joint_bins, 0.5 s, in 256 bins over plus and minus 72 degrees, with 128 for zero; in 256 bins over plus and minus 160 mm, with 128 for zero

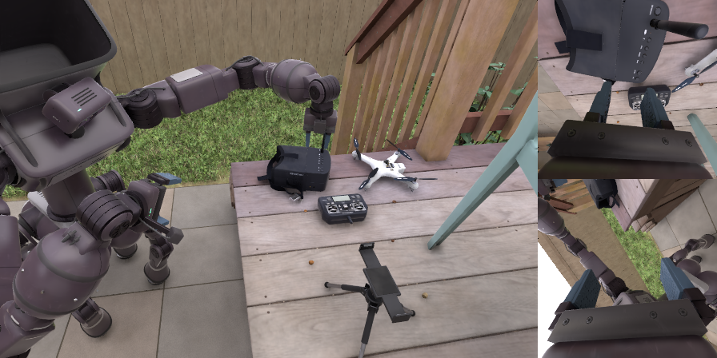R joints 102 48 -20 114 -74 81 -107, 666 -7 984, -22 83 -52, 0 -53 -85, 93. L joints 129 97 -69 83 98 -99 135, 785 488 938, 0 0 -100, 89 46 0, 46. Torso joints 12. Camera 1159 -308 1483, -44 64 -63, 81 59 2

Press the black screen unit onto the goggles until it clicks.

128 128 128 128 128 128 128 253 137 136 139 144 121 122 137 254 128
